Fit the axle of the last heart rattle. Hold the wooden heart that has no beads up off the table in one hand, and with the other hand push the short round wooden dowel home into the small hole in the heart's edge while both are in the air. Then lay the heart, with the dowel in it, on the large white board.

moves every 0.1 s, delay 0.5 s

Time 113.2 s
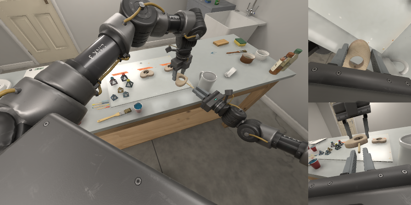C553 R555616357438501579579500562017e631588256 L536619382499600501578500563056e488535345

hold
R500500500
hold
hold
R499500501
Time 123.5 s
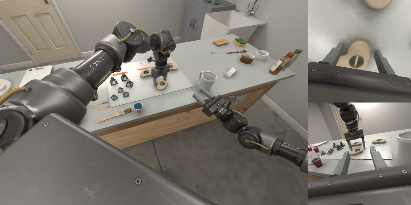C553 R558618353438495579579500562050e631592252 L511645397500600499578501563077e476553351

L499448500
L500445499
L500452499
L500468499
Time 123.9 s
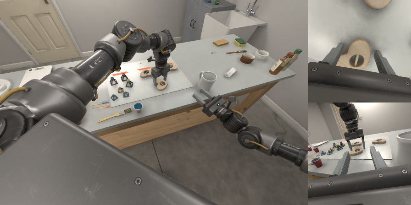C553 R558618353438495579579500562050e631592252 L511642397500600499578501563077e475550351

L500485500
hold
L499500501
hold
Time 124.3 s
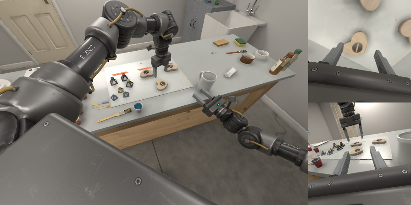C553 R558618353438494579579500562050e631592253 L511622397500600500578500563077e473537351

hold
hold
hold
hold
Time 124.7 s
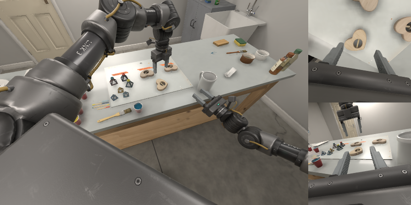C553 R558618353438495579579500562050e631592252 L511618397500600499578501563077e473535350

hold
hold
hold
hold
